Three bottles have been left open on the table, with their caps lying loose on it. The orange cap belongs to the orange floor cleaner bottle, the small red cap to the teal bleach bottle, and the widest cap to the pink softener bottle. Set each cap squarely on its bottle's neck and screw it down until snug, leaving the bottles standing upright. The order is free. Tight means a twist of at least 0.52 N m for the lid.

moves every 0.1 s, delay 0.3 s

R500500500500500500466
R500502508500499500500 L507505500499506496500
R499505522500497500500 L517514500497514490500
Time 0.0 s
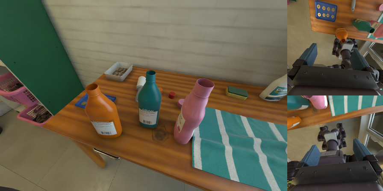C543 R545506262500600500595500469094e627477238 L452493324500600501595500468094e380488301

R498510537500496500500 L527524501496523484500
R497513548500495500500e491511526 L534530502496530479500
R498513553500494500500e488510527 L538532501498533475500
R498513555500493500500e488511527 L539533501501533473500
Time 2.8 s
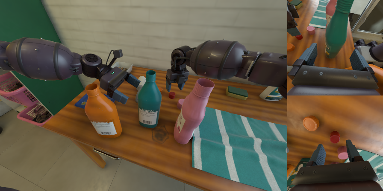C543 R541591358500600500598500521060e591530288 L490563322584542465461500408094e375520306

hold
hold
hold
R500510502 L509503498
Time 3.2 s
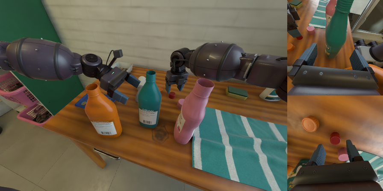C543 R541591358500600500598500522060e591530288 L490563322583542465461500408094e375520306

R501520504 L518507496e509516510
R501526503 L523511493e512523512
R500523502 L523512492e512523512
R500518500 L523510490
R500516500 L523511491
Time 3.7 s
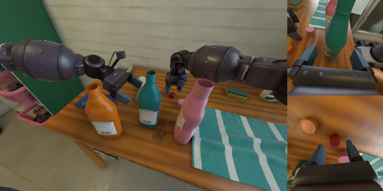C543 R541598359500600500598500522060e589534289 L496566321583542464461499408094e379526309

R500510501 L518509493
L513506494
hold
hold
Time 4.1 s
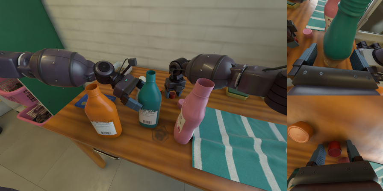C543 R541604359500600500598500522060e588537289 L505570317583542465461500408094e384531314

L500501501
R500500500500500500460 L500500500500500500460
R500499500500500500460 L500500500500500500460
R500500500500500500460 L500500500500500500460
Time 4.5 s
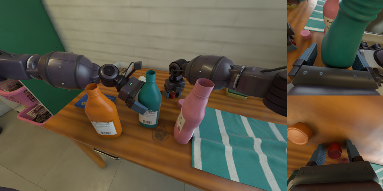C543 R541604359500600500598500522060e588538289 L507571316583542465461500408094e386532315

R500500500
R500500500500500500460 L500500500500500500460
R500500500500500500463 L500500500500500500460
R500500500 L500500500500500500490
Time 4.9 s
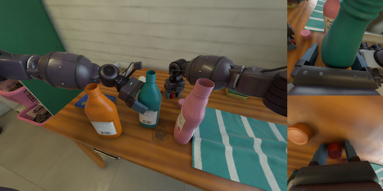C543 R541604359500600500598500522035e588538289 L507571316583542465461500408070e386532315

L500500499500500500490
L500500499500500500490
hold
hold
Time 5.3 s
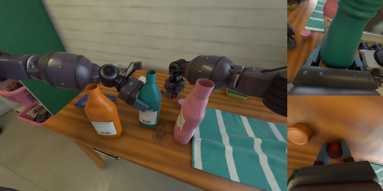C543 R541604359500600500598500522035e588538289 L507571316584542465461500408069e386532315

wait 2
R500485500
R500469500
R499452499e506471499
R497448496500499500500e506468499
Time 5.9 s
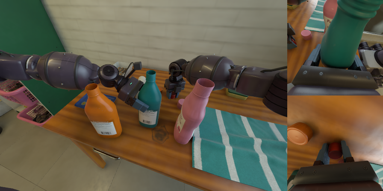C543 R541604359500600500598500522034e589537289 L506571316584542465461501408069e385532315

R494443493500497500500
R490446488499495500500
R487446485499494500500
R484447482500493500500
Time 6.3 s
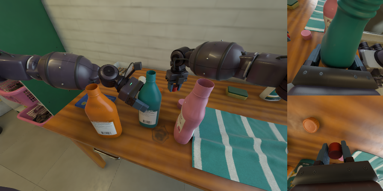C543 R540582358500600501597500523034e592525288 L507571317584542465461501408069e386533315

R483447480500492501500
R483448479499491501500
R483448479499491500500
R482449479500492500500
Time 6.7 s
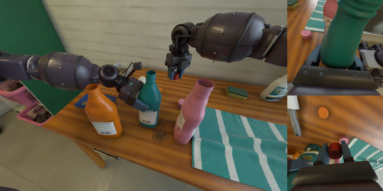C543 R534560351500600501594500533034e594513287 L507571316584542465461501408069e386533315

R480451477500492500500e495471496
R478456474500491500500
R472468467500490500500
R467482461499491500500
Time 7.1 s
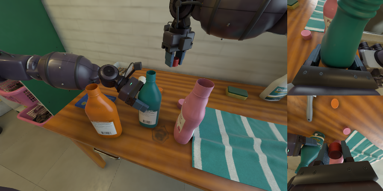C543 R527539342500600500590500544034e593502285 L507571316584542465461501408069e386533315

R465497458499491500500
R465506460500492500500e490496503
R472509468500494500500
R481506478499496500500
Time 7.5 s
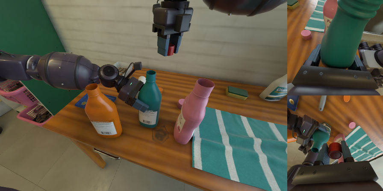C543 R516530329500600500584500554034e589496285 L507571316584542465461501408069e386532315

R491503489 L501500500
R497501496500499501500
R500500500
hold
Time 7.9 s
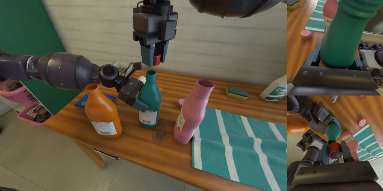C543 R506533317500600500579500561034e586496286 L507571316584542465461501408069e386532315

hold
hold
hold
R500505500
R500510499
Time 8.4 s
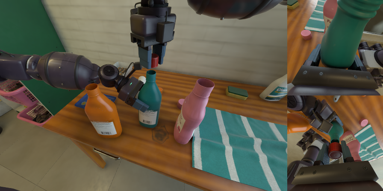C543 R505533317500600500579500561034e587496286 L507571316584542465461501408069e386532315

R500511499
R500508499
R500507500
R500508500
R500508500
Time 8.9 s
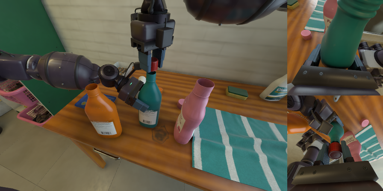C543 R505537316500600500579500561034e587498286 L507571316584542465461501408069e386532315

R500507500
hold
hold
R500500500
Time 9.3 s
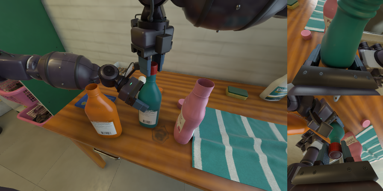C543 R505539316500600500579500561034e587500287 L507571316584542465461501408069e386532315

hold
R500501500
R500506500
R500511500
R501512500
R501510500500502500500
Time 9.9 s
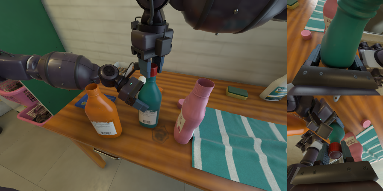C543 R505541316500600500579500561034e587500287 L507571316584542465461501408069e386532315

R500505500500514500500
R500504500500529500500e499494499
R500504500500544500500e499490498
R500503500500554500500e499490497
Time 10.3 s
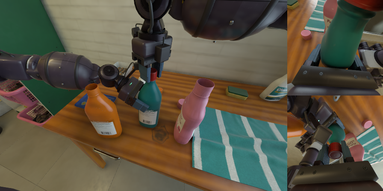C543 R505544316500600500583500555034e587502288 L507571317584542465461501408069e386533315

R500503500500559500500
R500503500501559500500
R500503500501559500500e498489498
R500503500501559500500
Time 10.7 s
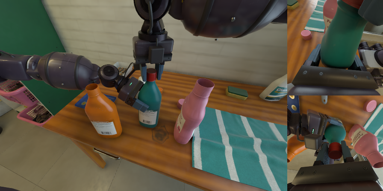C543 R505545317500600500600500499034e587498287 L507572317584542465461501408069e386533315

R499503500501560499500
R499502500501560499500e496485496
R499502500501560499500
R499502500501559499500
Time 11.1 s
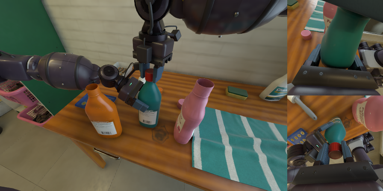C543 R505545316500600500559500419034e587494285 L506571317584542465461501408069e385533315

R499502501501559499500e495485496
R499502501501559499500
R499502501501560499500
R500502501501560499500e493484495
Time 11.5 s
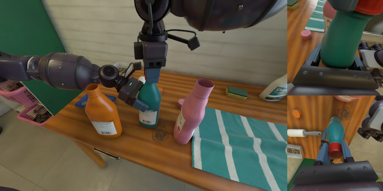C543 R505545316499600500479499402034e585488284 L506571317584542465461501408069e385533315

R500501501501560499500
R500501501501559499500e491482494
R500501501500559499500
R500501501500560499500e488480493
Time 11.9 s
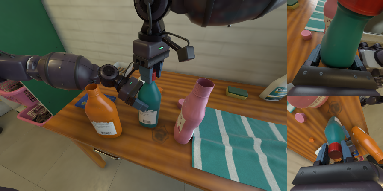C543 R505545316499600500419499441034e584482282 L506571317584542465461500408069e386533315

R500501501500560499500
R500500501500558499500
R500500501500553499500e497495498
R500500501500546499500e501504502
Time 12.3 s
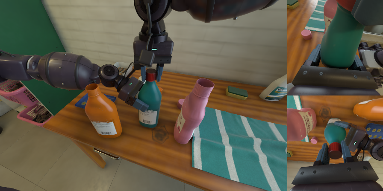C543 R505545316499600500405499530034e580475279 L507571317584542465462500408069e386533315

R501500501500535499500e503508504
R501500501500526499500
R500500501500519500500
R500500501500514500500 L500500500
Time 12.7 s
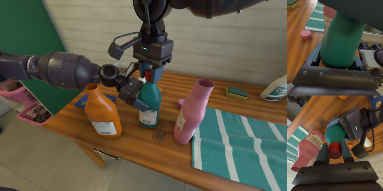C543 R505545316500600500441500581035e580475279 L507571317583542464461500408069e386533315

R500500501501510500500
hold
R500500502500505500500
hold
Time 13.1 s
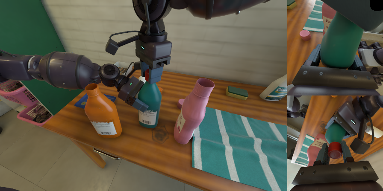C543 R505545316500600500454500589035e579474278 L506571316583542462458500409069e386533315

hold
R500500501501504500526 L501500500500497500525
hold
hold
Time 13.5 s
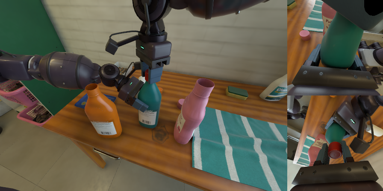C543 R505545316500600500455500589034e579474278 L506571316583542462458500409069e386533315

hold
hold
R500500500500501500500
R500497500 L498499501
